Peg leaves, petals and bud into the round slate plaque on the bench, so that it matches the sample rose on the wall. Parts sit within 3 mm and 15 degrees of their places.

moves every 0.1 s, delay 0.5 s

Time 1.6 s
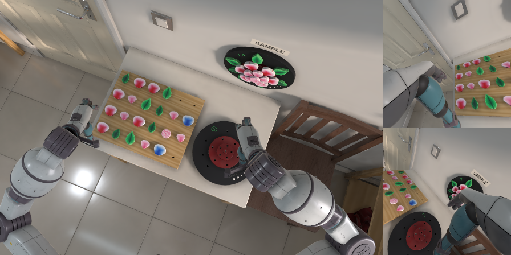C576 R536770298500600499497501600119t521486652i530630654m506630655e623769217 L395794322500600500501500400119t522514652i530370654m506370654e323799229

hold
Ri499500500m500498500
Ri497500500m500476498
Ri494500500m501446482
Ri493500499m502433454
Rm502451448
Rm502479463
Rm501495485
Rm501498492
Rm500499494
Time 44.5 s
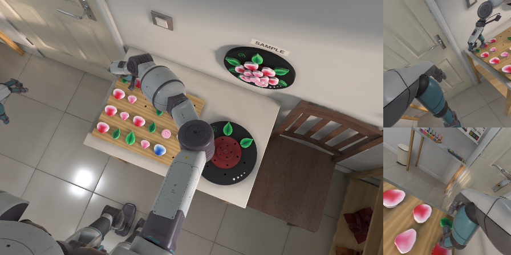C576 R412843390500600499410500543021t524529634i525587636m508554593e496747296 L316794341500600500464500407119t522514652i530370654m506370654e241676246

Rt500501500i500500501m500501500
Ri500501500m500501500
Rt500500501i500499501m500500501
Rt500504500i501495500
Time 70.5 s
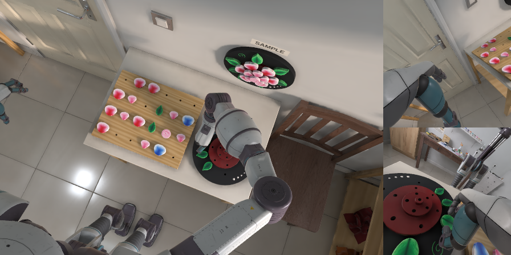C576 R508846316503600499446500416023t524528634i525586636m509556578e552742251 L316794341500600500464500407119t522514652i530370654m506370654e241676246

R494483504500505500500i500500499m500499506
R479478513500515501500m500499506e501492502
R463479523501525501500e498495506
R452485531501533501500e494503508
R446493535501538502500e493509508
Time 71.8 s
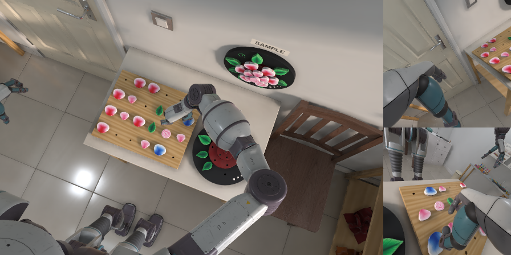C576 R473836338502600498401502484023t524528634i525589635m509554593e548742256 L316794342500600500464500407119t522514652i530370654m506370654e241676246

R498507501
R499502500
hold
hold
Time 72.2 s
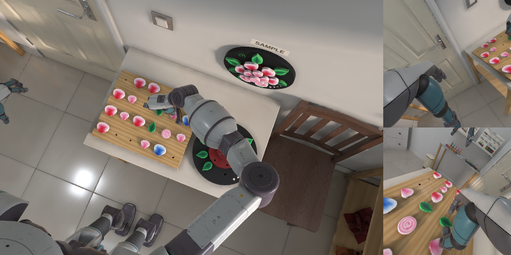C576 R455839349501600499403501526023t524528634i525589635m509554593e543743262 L315794341500600500464500407119t522514652i530370654m506370654e241676246

hold
R500501500
R500506501499501501500t500504500i500497501
R500510501498501501500t500502499i500499500
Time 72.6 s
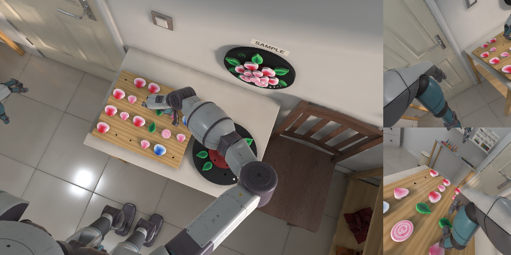C576 R454841350500600500404500529023t524528634i525589635m509554593e542744262 L316794341500600500464500407119t522514652i530370654m506370654e241676246

R499512500t500504499i500497499m500500497
R500510501t500501500i500498500m500500501
R500507501t500499500i500498500m500500501
R500503500t500502499i500496499m500500498
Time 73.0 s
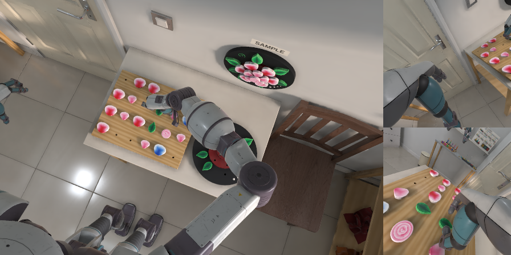C576 R454842350500600500404500529023t524528634i525589635m509554593e542745262 L315794341500600500464500407119t522514652i530370654m506370654e241676246

R500501500t500499500i500500501m500501500
Rt500502500i500498500m500500499
Rt500500501i500501501m500500502
Ri500501500
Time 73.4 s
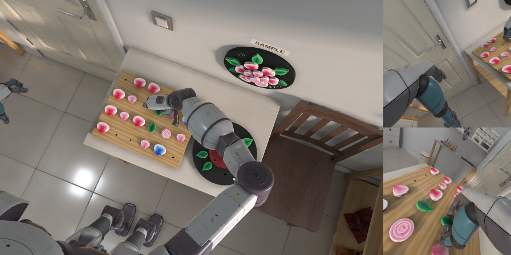C576 R454846350499600499405500530018t524531633i525586635m509554592e541748263 L316794342500600500464500407119t522514652i530370654m506370654e241676246

Rt500501500i500498500
Rt500504500i501495500
Rt500505500
Ri501495500
Rt500499499i500499499
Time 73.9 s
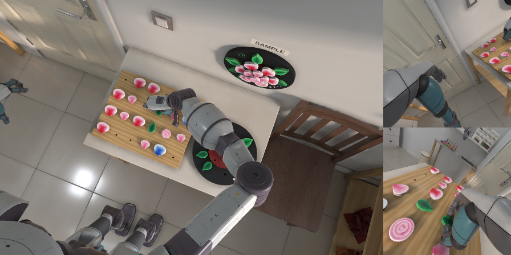C576 R454847350499600499405500530017t524532633i526584635m509554593e540749263 L316794341500600500464500407119t522514652i530370654m506370654e241676246

Rt500502498i500496498m500500498
Rt501505497i501494497m500499496
Rt501506498
Rt500507498i501493498m500500496
R500497499m500500496
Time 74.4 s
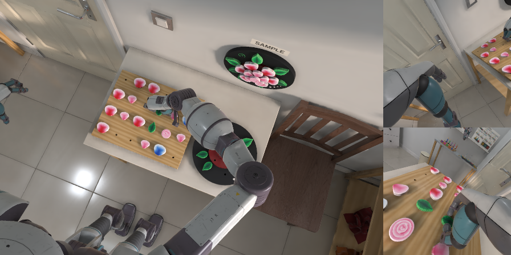C576 R454847350499600499405500530013t524535634i526581636m509554593e540749263 L316794341500600500464500407119t522514652i530370654m506370654e241676246

R500493499m500500496
R500486500t501507497m500500496e504490501
R501481500500501500500e506486500
R507477496500504500500i501493497m500500496e512483493
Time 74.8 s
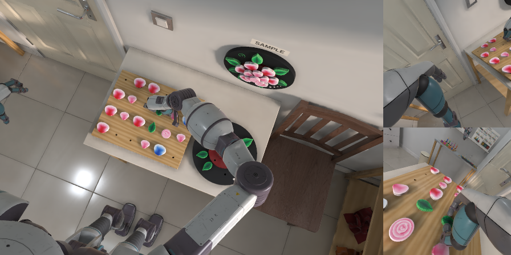C576 R454847350499600499405500530012t525534633i526580635m509554590e540749263 L316794341500600500464500407119t522514652i530370654m506370654e241676246

R516475490500508500500e520480483
R534477480500517500500m500500497e532475466
R548483470500524501500m500501498e539473451
R557491465500528501500
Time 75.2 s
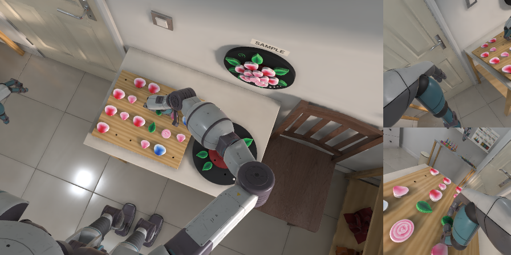C576 R454844350499600499405500530012t524534634i526580636m509554585e541747263 L316794341500600500464500407119t522514652i530370654m506370654e241676246

R558497463500530501500
R558500463500530500500
R558500464500530500500
R558500464500530500500e517500432
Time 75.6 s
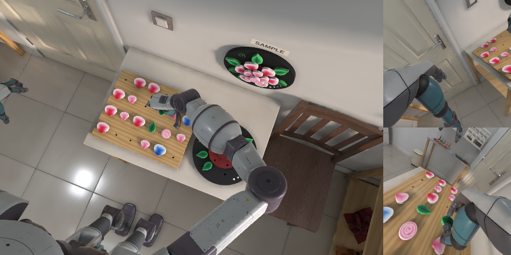C576 R461834346500600499410501543012t524534634i526580636m509554581e550738255 L315794342500600500464500407119t522514652i530370654m506370654e241676246

R558500464500530500500e512499434
R558500464500530500500e508499437
R559500464500530499500e504497442
R559501464500531499500e502494447
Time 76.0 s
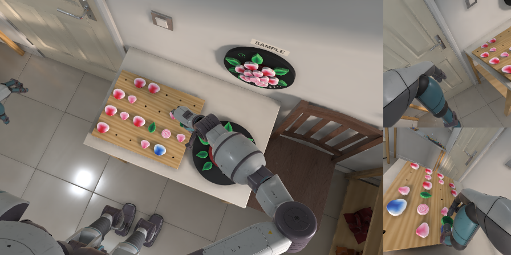C576 R486832330499600500436500577013t525534634i526580636m509555579e565731228 L316794341500600500464500407119t522514652i530370654m506370654e241676246

R558500465500531499500e500491453
R556505465499530499500e499491459
R555507468500528499500e498490467
R546514473500523499500
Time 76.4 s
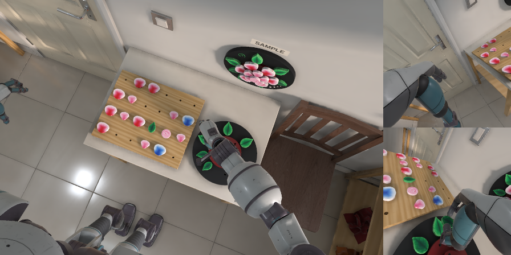C576 R511831315499600500476500597013t525534634i526580636m509555579e571730199 L316794341500600500464500407119t522514652i530370654m506370654e241676246

R534520479499517499500
R518520489499510500500
R507516496499505499500
R502510500
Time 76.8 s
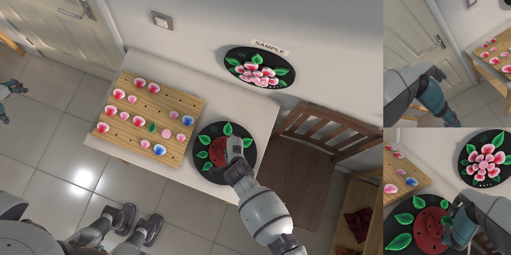C576 R536832300499600500522500598013t525534634i526580636m509555579e571727178 L316794341500600500464500407119t522514652i530370654m506370654e241676246

hold
hold
hold
R499502500500500501500
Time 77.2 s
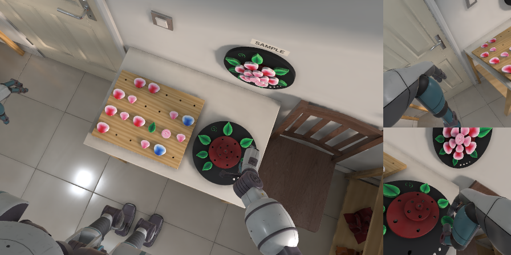C576 R551838291499600500545500589013t525534634i526580636m509555579e571726172 L316794341500600500464500407119t522514652i530370654m506370654e241676246

R499504500501500503500
R500505500501499504500
R501505500501499504500
R501504500501500503500
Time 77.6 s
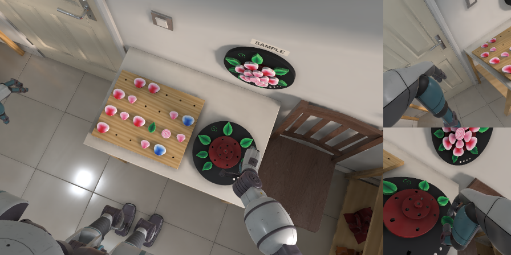C576 R552841291500600500548500588013t525534634i526580636m509555579e571727173 L316794341500600500464500407119t522514652i530370654m506370654e241676246

R500504500
R499505500
R499506500
R500506500
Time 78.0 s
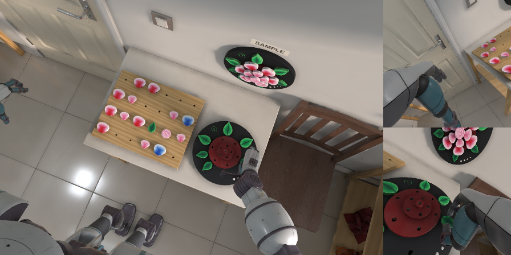C576 R551843291497600501547501588013t525534634i526580636m509555579e571727173 L316794341500600500464500407119t522514652i530370654m506370654e241676246

R500506499
R500504499
hold
hold
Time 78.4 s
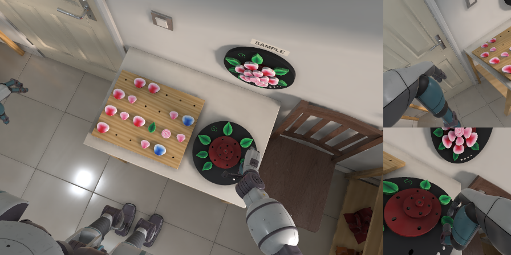C576 R551844291494600501547501588013t525534633i526580636m509555579e571728173 L316794341500600500464500407119t522514652i530370654m506370654e241676246

Rt500506498m500501499
Rt500503499i501496499
Rt500499500i500500501m500499500
Ri500501500m500499501
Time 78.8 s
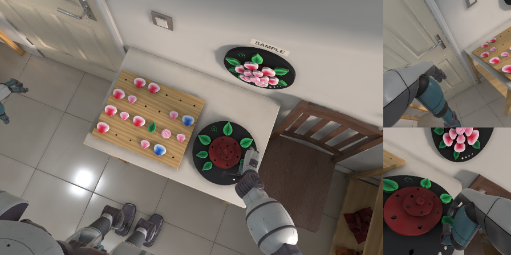C576 R551847291494600501547501588013t525534633i526580636m509555579e571729174 L316794341500600500464500407119t522514652i530370654m506370654e241676246

hold
R500500500t500498500i500502499
Rt500498500
Rt500497500i499504500
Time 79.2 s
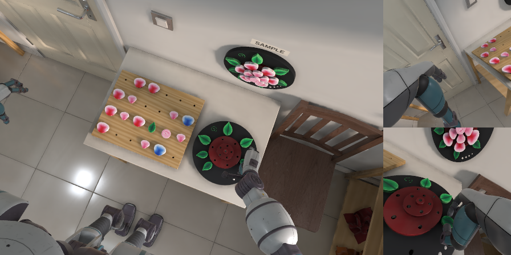C576 R551847291494600501547501588013t524534633i526580636m509556579e571729174 L316794341500600500464500407119t522514652i530370654m506370654e241676246

Rt500499500m500499505
R499494501m500499508
R497486501500499500500m500499509
R484479506500492500500m500500508
R465477513499483500500m500501505
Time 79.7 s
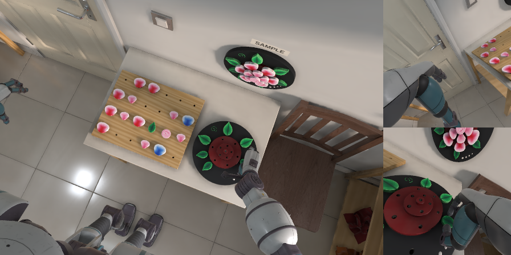C576 R551847290494600501547501588016t524532633i526582635m509555580e571729174 L316794341500600500464500407119t522514652i530370654m506370654e241676246

R449481520500476499500m500501503
R439490523500472499500e502505527
R435497525500470499500m500500501e502508536
R435499526500470500500e501509543
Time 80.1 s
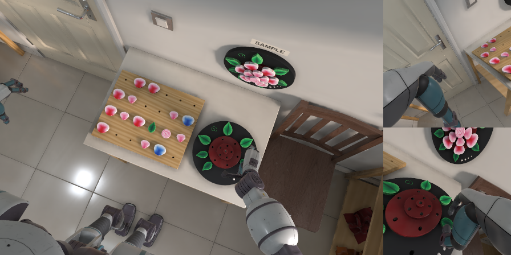C576 R550843291494600501545501589018t524531633i525585636m509553588e571728173 L316794342500600500464500407119t522514652i530370654m506370654e241676246

R435501525500470500500
R434499525500469500500
R434499525500469500500
R434500525501469500500e491499565
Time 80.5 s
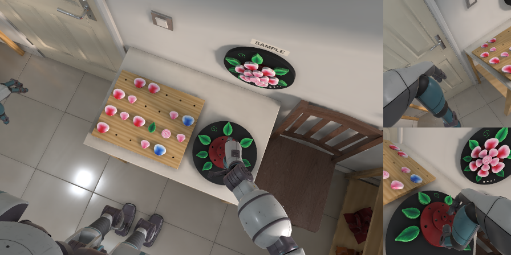C576 R527836299496600499510501599018t524531633i525585636m509554592e571728179 L315794341500600500464500407119t522514652i530370654m506370654e241676246

R434500525501469500500e487494571
R434499526501470500500e481492575
R434500525500470500500
R436501524500470500500
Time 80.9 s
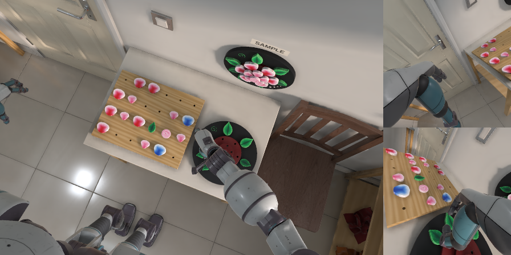C576 R503836308498600498471501596018t524531633i525585636m509554593e571732199 L316794341500600500464500407119t522514652i530370654m506370654e241676246

R442504521501474500500
R452507518501478500500
R467510512500485500500
R483511506500492501500
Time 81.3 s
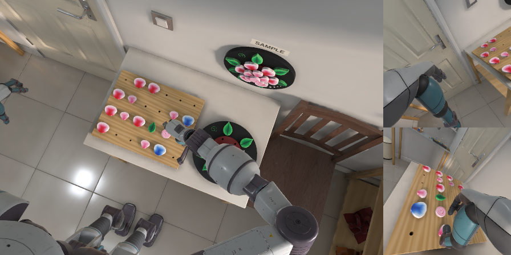C576 R475836318499600499431500573018t524531633i525585636m509554593e565731228 L316794341500600500464500407119t522514652i530370654m506370654e241676246

R494509502
R499505500
R500501500501500500500
hold
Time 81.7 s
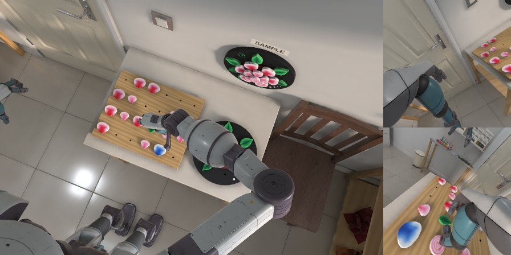C576 R448838328500600500407500538018t524531633i525585636m509554593e552732255 L315794342500600500464500407119t522514652i530370654m506370654e241676246

hold
R501503500
R502508500499500500500e498501503
R502511500
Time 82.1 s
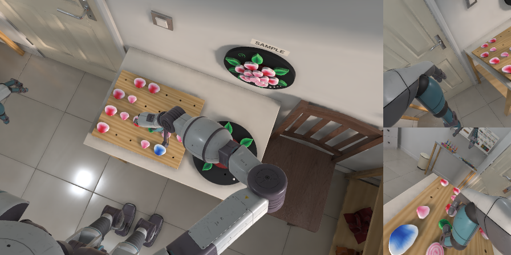C576 R445841329499600499406500534018t524531633i525585636m509554593e548735259 L316794341500600500464500407119t522514652i530370654m506370654e241676246

R501511500
R500508500
R499505500
R500502501
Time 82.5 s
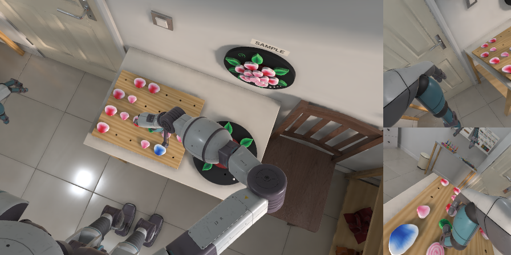C576 R446842329499600500406500534018t524531633i525585636m509554593e548736259 L315794341500600500464500407119t522514652i530370654m506370654e241676246

hold
R500500500
hold
Ri500499500
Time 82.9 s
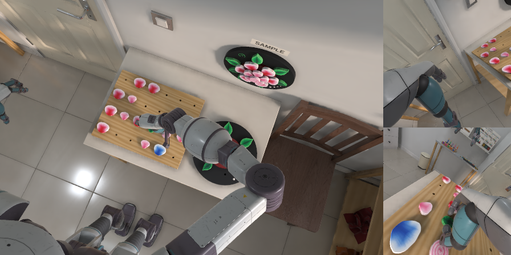C576 R446846329499600499406500534018t524531633i525585636m509554593e547738260 L316794342500600500464500407119t522514652i530370654m506370654e241676246

Rt500504500i501496500
Rt500505500i501495500
Ri501495500
Ri501495500
Rt500499499i500498499
Rt500501498i500496497m500500498
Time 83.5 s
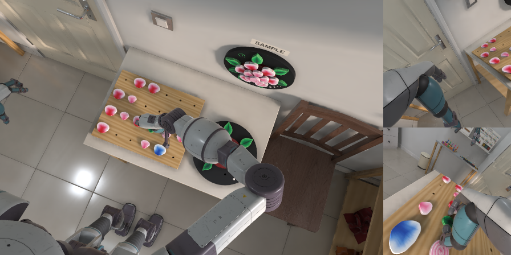C576 R446847329499600499406500534018t524531633i525585636m509554593e547738260 L316794341500600500464500407119t522514652i530370654m506370654e241676246

Rt501505497i501494496m500499496
hold
R500498500t500507498i501493498m500500496
R500495500m500500496
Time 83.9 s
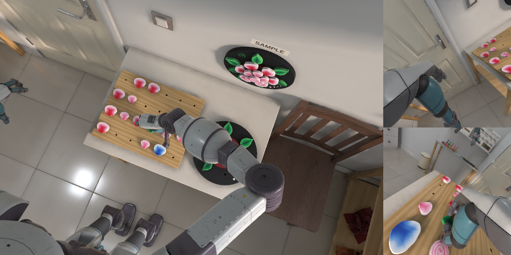C576 R446847329499600499406500534013t524534634i526581636m509554593e547738260 L316794341500600500464500407119t522514652i530370654m506370654e241676246

R500489500m500500496
R500484500m500500496
R505479497500505500500
R512475491500513500500m500500496
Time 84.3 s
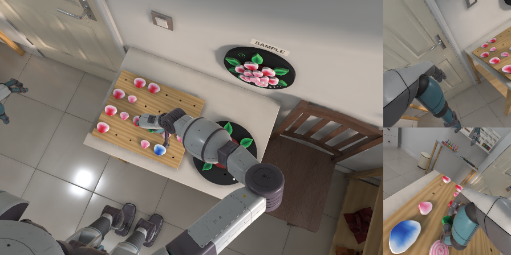C576 R446847329499600499406500534012t525534633i526580635m509553589e547738260 L316794341500600500464500407119t522514652i530370654m506370654e241676246

R521478486500520500500e522486470
R525486482499525500500m500501497e525511452
R529492480499528500500e523526443
R531494481500529500500
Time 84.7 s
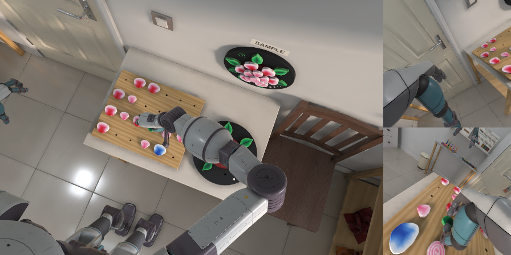C576 R446842329499600499406500534012t524534634i526580636m509554585e548736259 L316794341500600500464500407119t522514652i530370654m506370654e241676246

R535495480501533500500t501507497m500501498
R538499476501537500500
R542500472501541499500e510520440
R548500469501546499500e507515446
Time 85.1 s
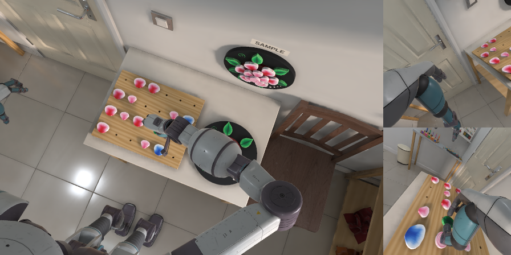C576 R455834323500600498421501562013t524534634i526580636m509554580e557733246 L315794341500600500464500407119t522514652i530370654m506370654e241676246

R552501467501551499500e504512452
R554502465500553499500e501509461
R555500466500554499500e500506472
R555502464500555499500e499506481
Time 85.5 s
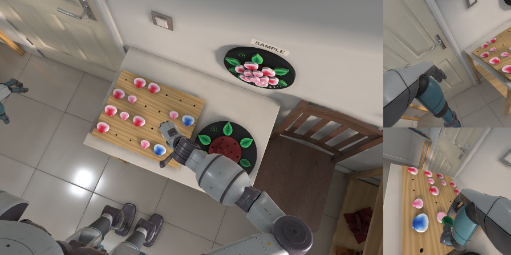C576 R471832314499600499462501592013t524534634i526580636m509556578e564743221 L316794342500600500464500407119t522514652i530370654m506370654e241676246

R555503464499555498500e499506488
R555503466498554498500e498505492
R552508466498551499500e497506494
R544516470498543499500e497508496
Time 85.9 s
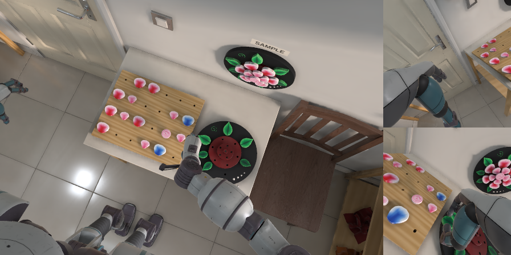C576 R493831300498600500536500593013t524534633i526580636m509556578e567747200 L316794341500600501464501407119t522514652i530370654m506370654e241676246

R533521478497533499500e497510500
R519520488497519499500
R507517495498508499500
R501511498
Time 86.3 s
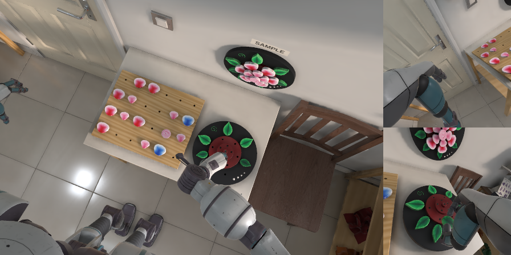C576 R517832285499600502592501539013t524534633i526580636m509556578e567748191 L316794341500600500464500407119t522514652i530370654m506370654e241676246

hold
hold
hold
hold
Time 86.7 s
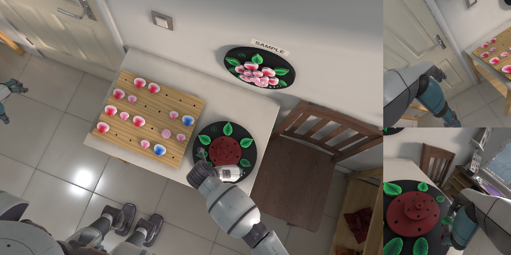C576 R529839278500600501600500500013t524534633i526580636m509556578e566750189 L316794341500600500464500407119t522514652i530370654m506370654e241676246

R500501500
R501504501499499501500
R501505501499499502500
R501505501499499502500
R501504500
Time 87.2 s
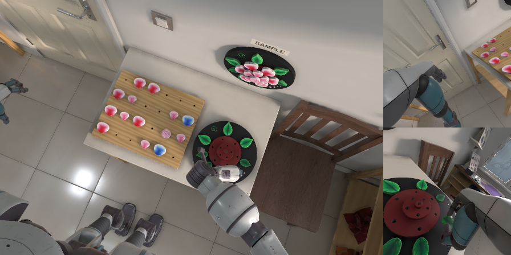C576 R529841277500600500600500499013t524534633i526580636m509556578e565752190 L316794341500600500464500407119t522514652i530370654m506370654e241676246

R500505500500500501500
R500505500
R500505500
R500505500
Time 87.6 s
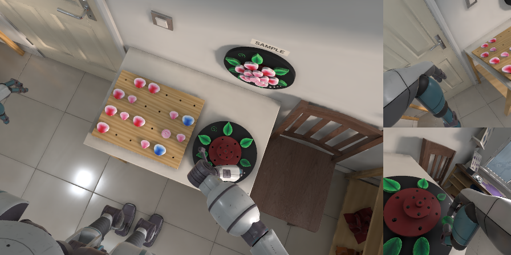C576 R529843278499600499600501500013t524534633i526580636m509556578e565752190 L316794341500600500464500407119t522514652i530370654m506370654e241676246

R500505500
R500503500
R500501500
hold
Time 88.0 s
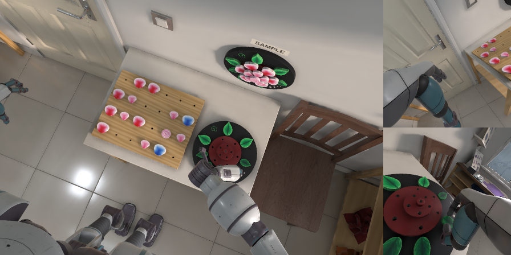C576 R530845278498600499600502500013t524534633i526580636m509556578e565753190 L316794341500600500464500407119t522514652i530370654m506370654e241676246

hold
Rt500504498i501496498
Rt500501500i500499500
Rt500499500i500501500
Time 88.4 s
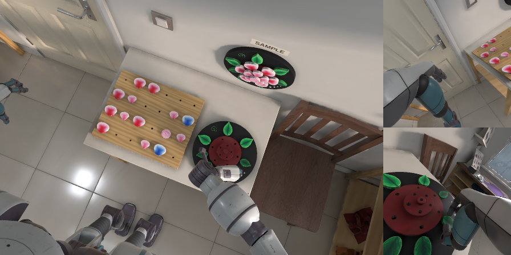C576 R530847278498600498600502500013t524534633i526580636m509556578e565754190 L316794341500600500464500407119t522514652i530370654m506370654e241676246

hold
Rt500498500i500502500
Rt500497500i499504500m500499504
Rt500494500i499507500m500499507
Rt500491501i499509499m500501509
Rt500493500i499508499m500500508
Rt500497500m500500507
Ri500502500m500499505
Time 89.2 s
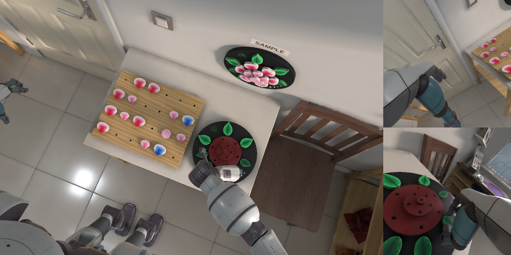C576 R530847278498600499600502500015t524533633i526581636m509556578e565754190 L316794341500600500464500407119t522514652i530370654m506370654e241676246

hold
R499497500
R498489501m500500501
R491482504500498500500
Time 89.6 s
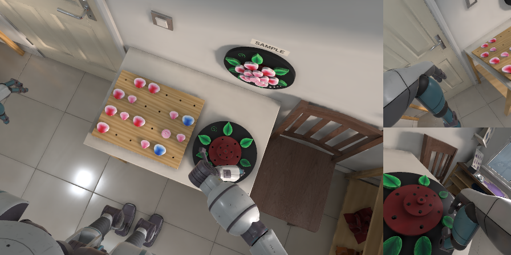C576 R530846278498600499600502500026t524526634i525589635m509555586e565754190 L316794341500600500464500407119t522514652i530370654m506370654e241676246

R474478510500495500500e499502515
R456480516500492500500e494513528
R444487521500491500500e488524538
R438496523499490500500e482530545
